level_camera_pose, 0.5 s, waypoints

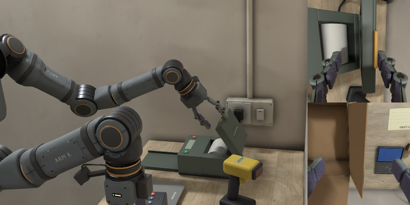R -83 506 661, 0 100 0, 33 0 95, 106. L 167 543 1315, 59 81 9, 79 -54 -28, 61. Camera 736, -3 33 94, 100 8 0
R479626415500600500533500595106 L542636579559581509579446472061

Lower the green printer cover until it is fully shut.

L526648585528596501591473469060
